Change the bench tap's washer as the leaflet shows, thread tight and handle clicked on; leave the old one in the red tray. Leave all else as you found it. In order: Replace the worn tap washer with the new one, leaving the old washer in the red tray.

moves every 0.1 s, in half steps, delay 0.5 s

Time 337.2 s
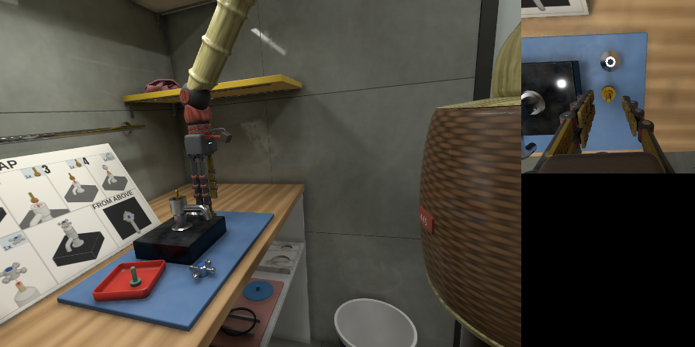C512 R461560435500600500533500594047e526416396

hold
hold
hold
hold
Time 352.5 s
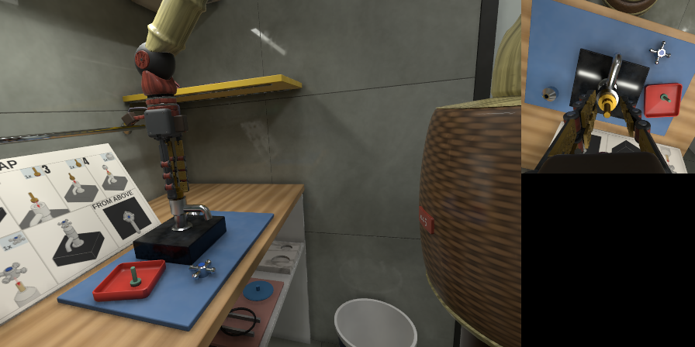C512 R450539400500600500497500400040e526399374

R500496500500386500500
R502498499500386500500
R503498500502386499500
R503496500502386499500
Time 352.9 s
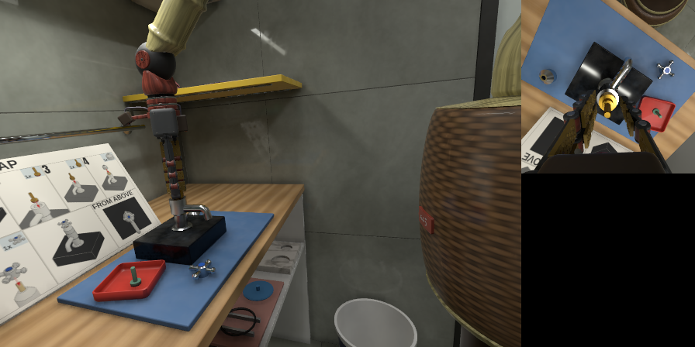C512 R451539400500600500554500416040e526399374

R503496500500386500500
R503496500500386500500
R503496500500386500500
R503496500501386502500
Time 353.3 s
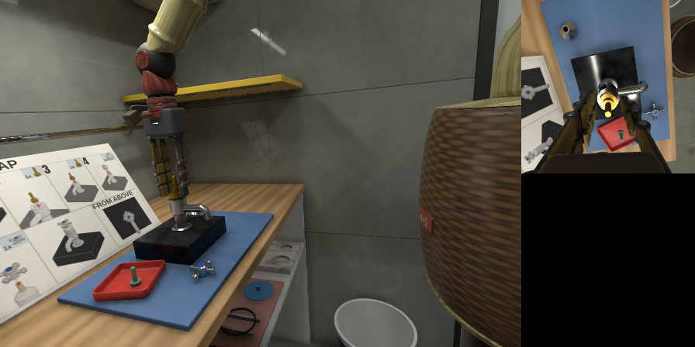C512 R450539401500600500598500481040e526400374

R503496500501386502500
R503498500502386499500
R502496499502386499500
R502498499500386500500
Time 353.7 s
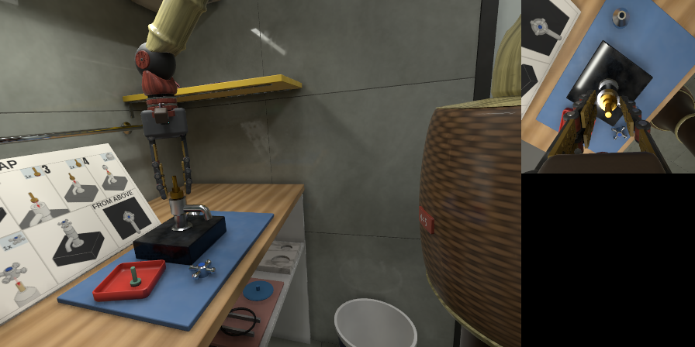C512 R450539400500600500587500549040e526400374

R503496500500386500500
R503496500500386500500
R503496500501386502500
R503496500501386502500
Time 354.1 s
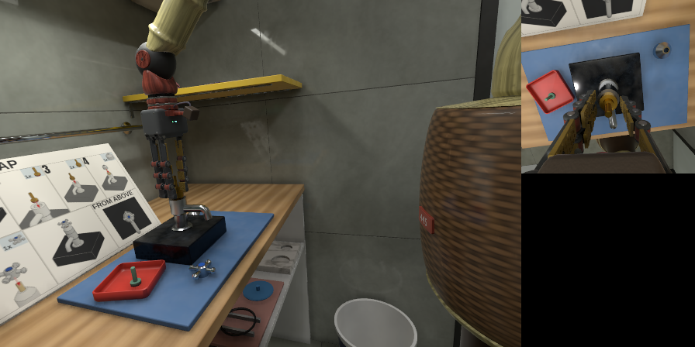C512 R450539400500600500515500599040e526400374

R503496500503386500500
R503496500502386499500
R502498499502386499500
R503498500500386500500
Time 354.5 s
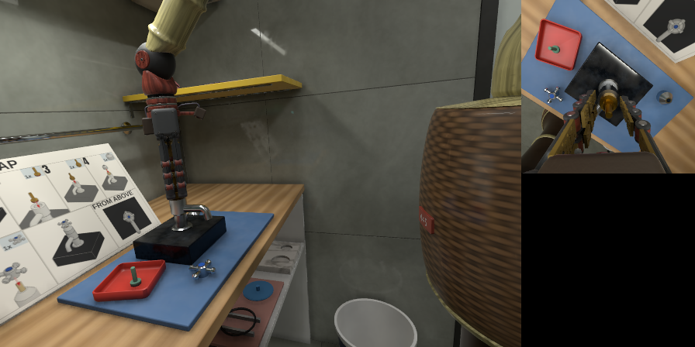C512 R450539400500600500439500579040e526400374

R503496500500384500500
R503496500500386500481
R502496499501386502500
R502496499501394502500
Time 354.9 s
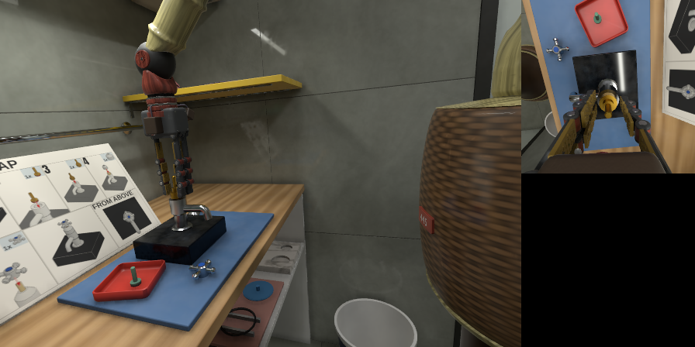C512 R450539401500600500402500520040e526400374

R503496500500430500500
hold
R502498499500496500500
hold
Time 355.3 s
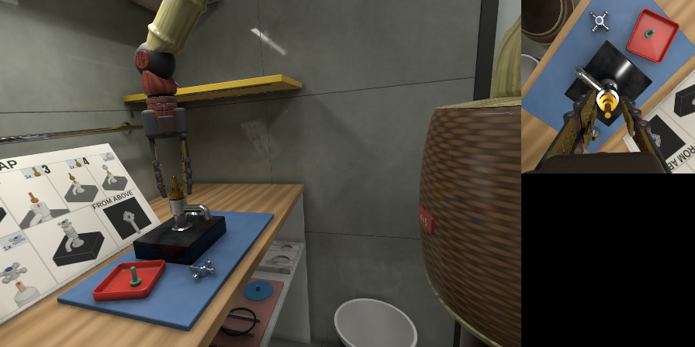C512 R450539400500600500424500435037e526400374

hold
R502498499500544500490
R502498499500590500500
R502498499498614501500
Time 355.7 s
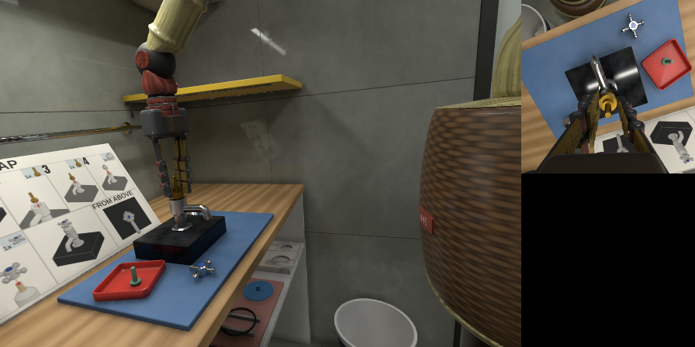C512 R450539401500600500439500420029e526400374

R502498499498614501500
R502498499498614501500
R502498499498614501500
R502498499498614501500
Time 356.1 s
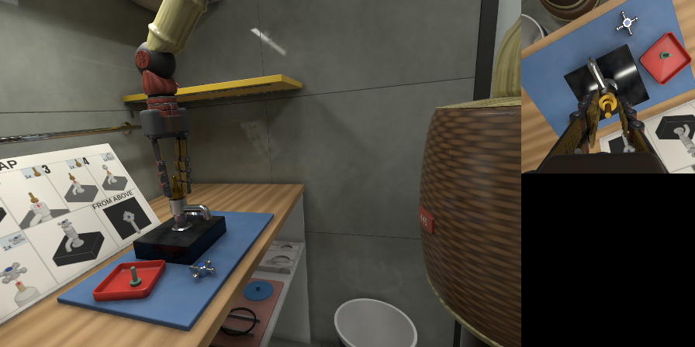C512 R450539401500600500413500450028e526400374

R502498499498614501500
R502498499498616501500
R502498499498616501500
R502498499498614501500
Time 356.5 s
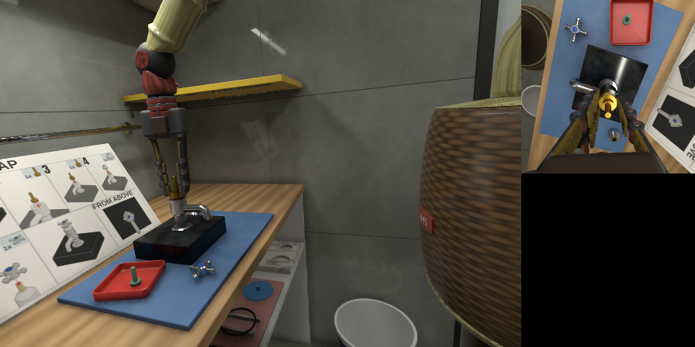C512 R450539401500600500404500528028e526400374

R503498498498614501500
R503498498498614501500
R503498498498614501500
R502498499498614501500
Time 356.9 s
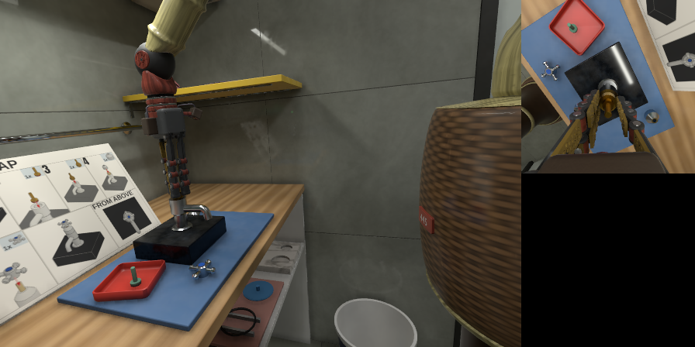C512 R450539401500600500454500589028e526400374

R502498499498614501500
R502498499498614501500
R502498499498614501500
R502498499498616501500
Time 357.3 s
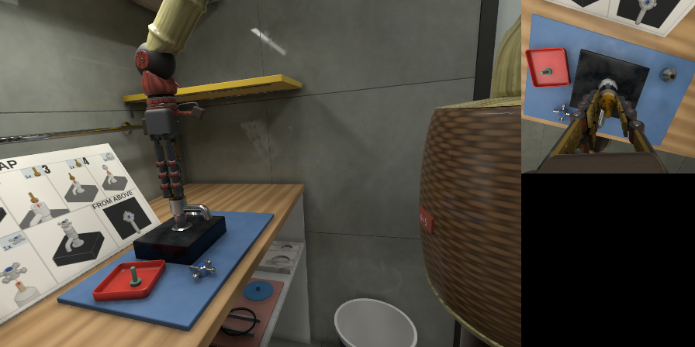C512 R450539401500600500523500597028e526400374

R502498499500616503500
R502498499500614503500
R502498499500614503500
R502498499498614501500
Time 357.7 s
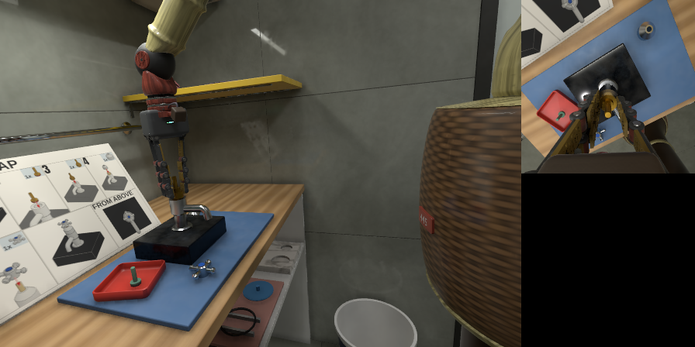C512 R450539401501600500586499551028e526400374

R502498499500614503500
R502498499500614503500
R502498499500614503500
R502498499500614503500
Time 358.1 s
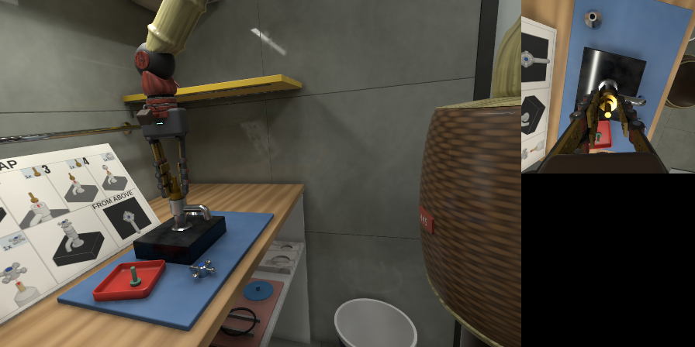C512 R451539401501600500596499473028e526400374

R502498499498608501512
R502498499500570500500
R502498499500528500500
hold
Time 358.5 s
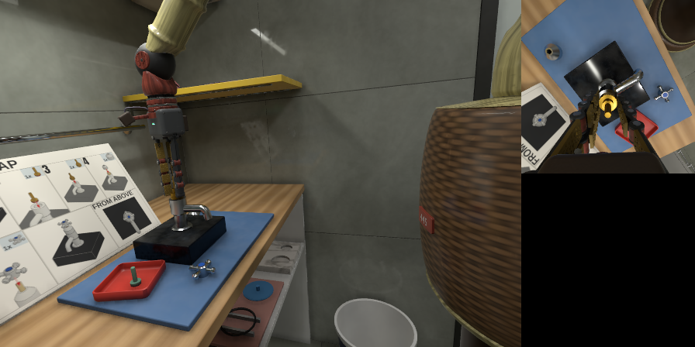C512 R451539401500600500538500407028e526400374

hold
Re487498502
R503494500500492500500
R503496500500456500500
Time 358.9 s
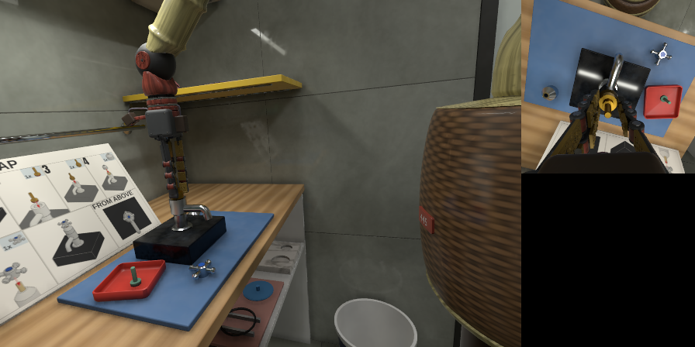C512 R450539401500600500497500400030e526400374

R503496500501414502500
R503498500501390502500
R503496500500386500500
R503496500502386499500
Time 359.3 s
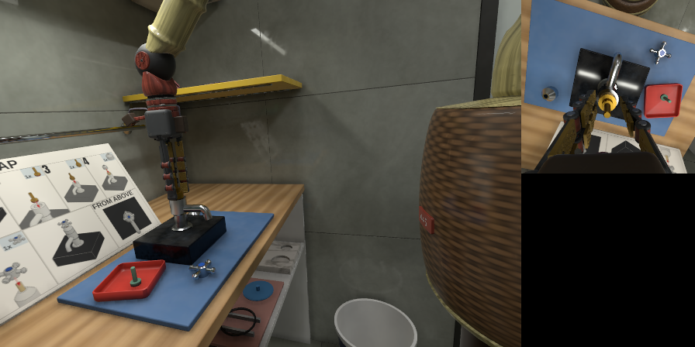C512 R450539400500600500499500400040e525399374

R502496499500386500500
R502498499500386500500
R503498500500386500500
R503496500503386500500
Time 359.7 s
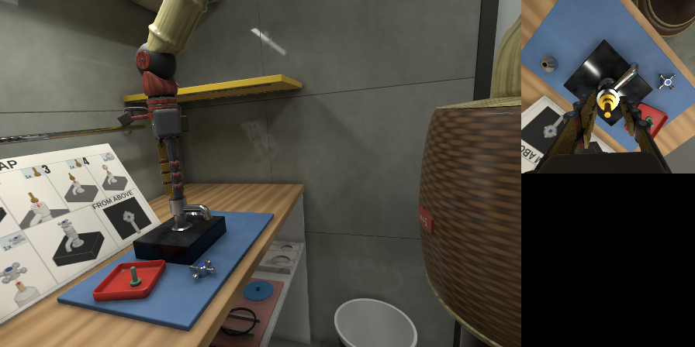C512 R450539400500600500563500422040e526399374

R503496500501386502500
R503496500500386500500
R503498500502386499500
R501498502502386499500
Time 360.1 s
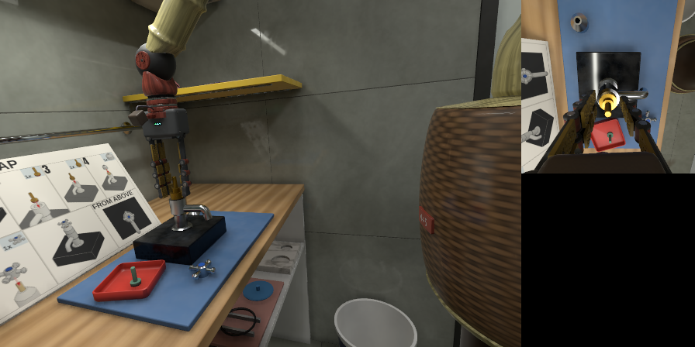C512 R450539400500600500600500491040e526399374

R502498499500386500500
R503496500500386500500
R503496500501386502500
R503496500503386500500
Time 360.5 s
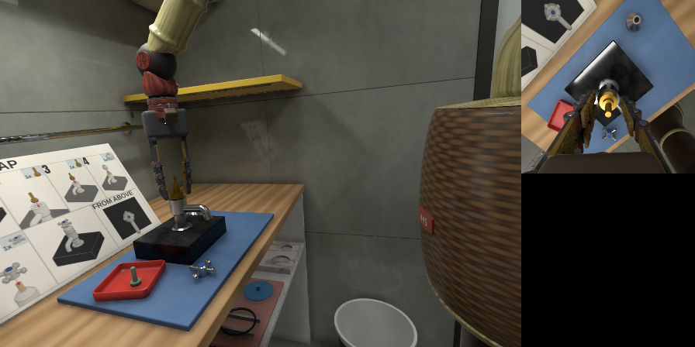C512 R450539400500600500575500566040e526399374

R503496500502386499500
R502496499502386499500
R502498499500386500500
R503498500500386500500
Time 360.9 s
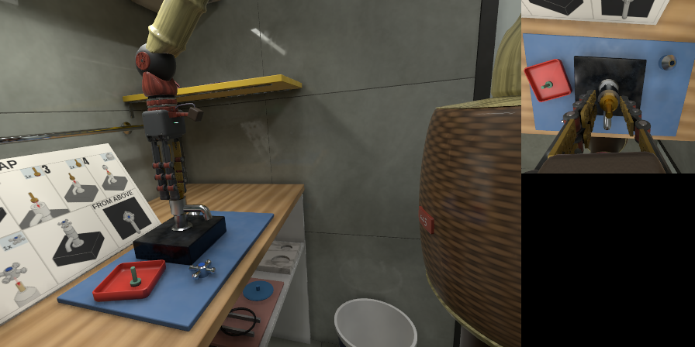C512 R450539400500600500504500600040e526399374

R503498500500386500500
R503496500501386502500
R503496500501386502500
R503496500500386500500
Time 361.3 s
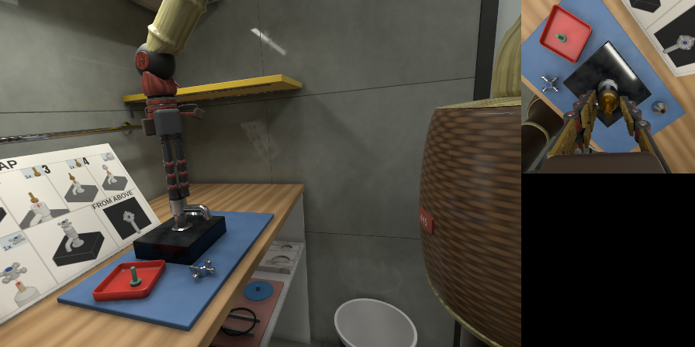C512 R450539400500600500431500572040e526400374

R503496500502386499476
R502498499502386499500
R502498499501392502500
R503496500500430500500
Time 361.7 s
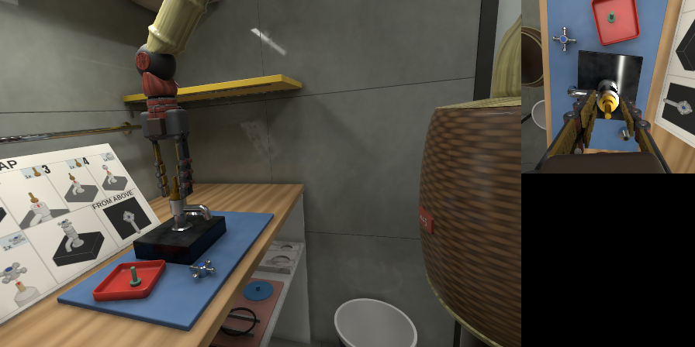C512 R450540400500600500400500500040e526400374

R504496499500472500500
R503496500
hold
hold
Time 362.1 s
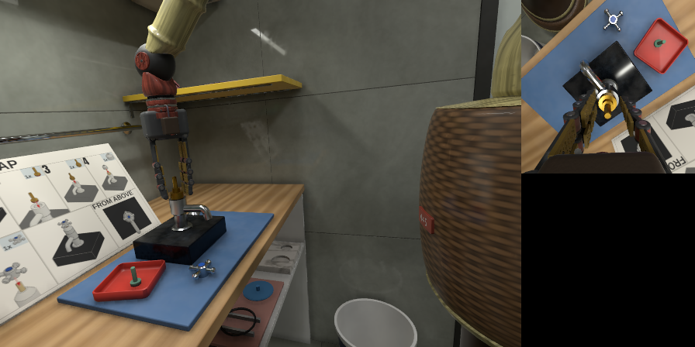C512 R450540400500600500430500428040e525400374

hold
hold
hold
hold
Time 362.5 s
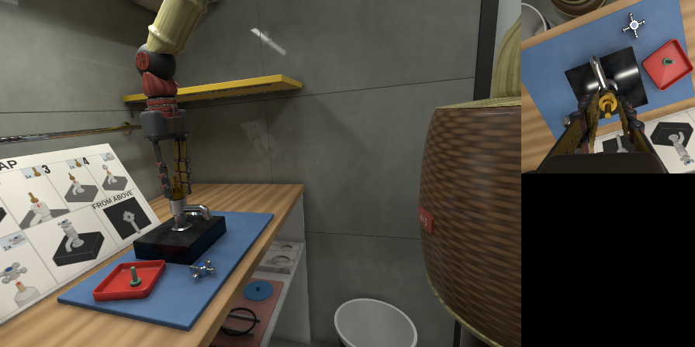C512 R450540401500600500440500420029e526400374

hold
R502498499498544501500
R502498499498588501500
R502498499498610501500
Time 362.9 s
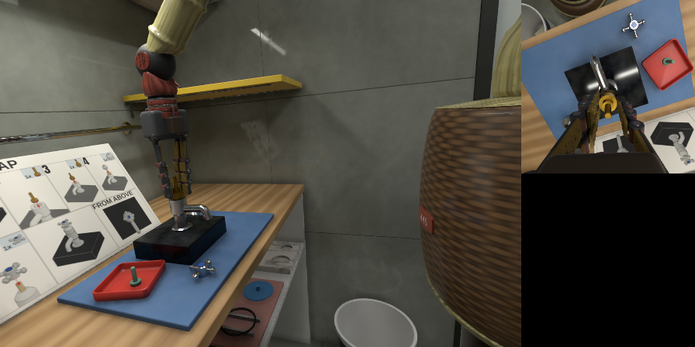C512 R450540401500600500440500420028e526400374

R502498499498612501500
R502498499498612501500
R502498499498612501500
R502498499498614501500
R502498499498614501500
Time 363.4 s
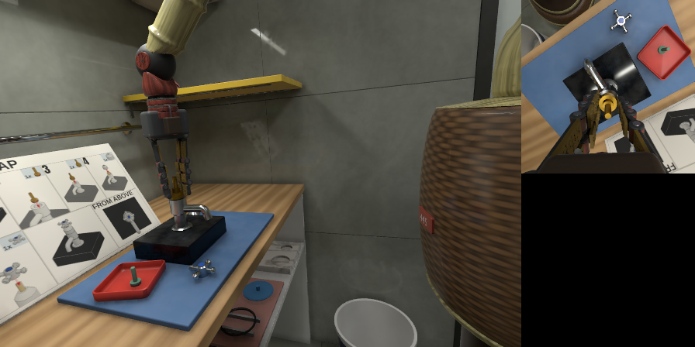C512 R450540401500600500414500449028e526400374

R502498499500612503500
R503498498500612503500
R503498498498612501500
R503498498498612501500
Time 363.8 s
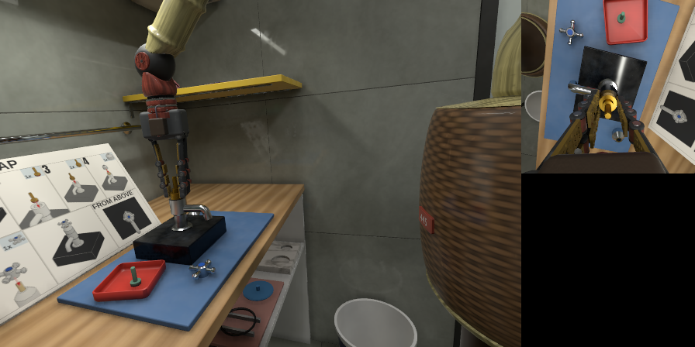C512 R450540401501600500403500526028e525400374

R503496498498612501500
R503496498498614501500
R503496498498614501500
R503496498498612501500
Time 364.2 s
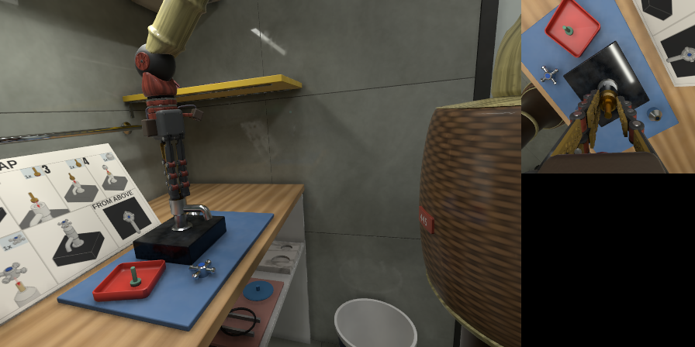C512 R450540401500600500451500587028e525400374

R502496499498612501500
R502496499498610501500
R502496499498592501500
R502496499498574501500
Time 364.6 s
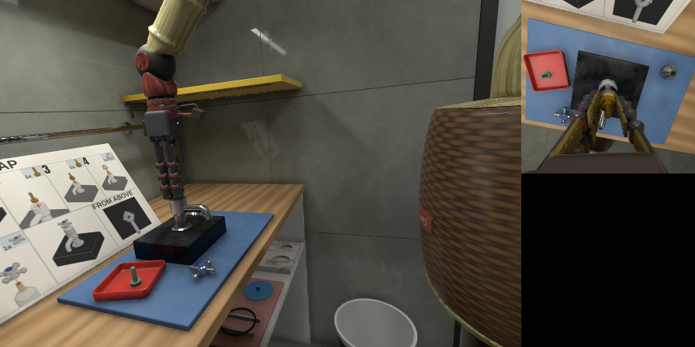C512 R450540401500600500538500593028e526400374

R502498499498564501500
R500498500500558503500
R502498499500538503500
hold
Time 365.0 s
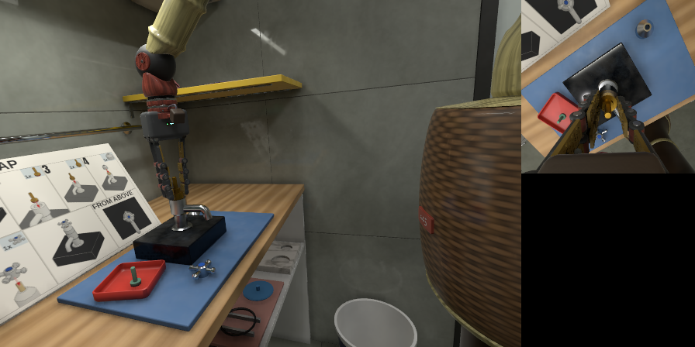C512 R451540401501600500590499544028e525400374

R502496499500506500500
hold
hold
R502496499500524500500
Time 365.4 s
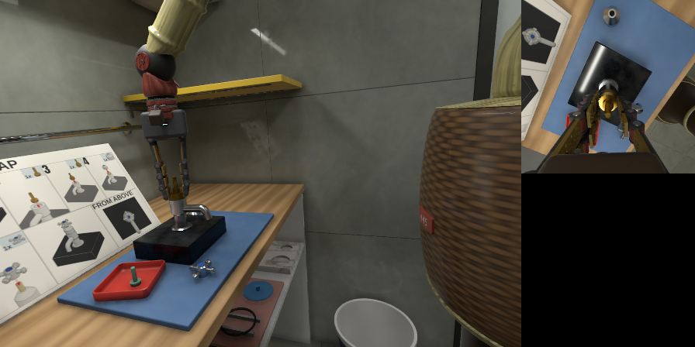C512 R451540401500600500600500509028e526400374

R502496499500542500500
R500496500498536501500
hold
hold
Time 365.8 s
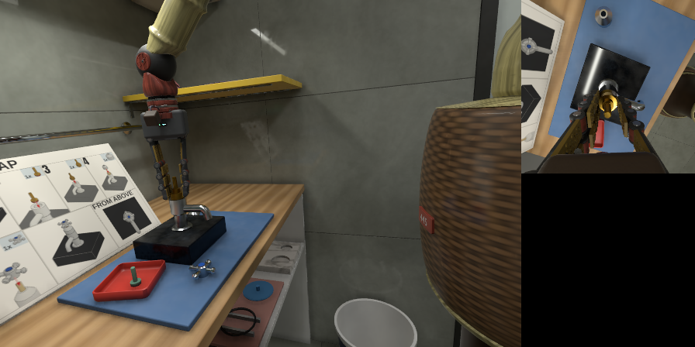C512 R451540401500600500600500507028e526400374

hold
R501496502501502502519
hold
hold
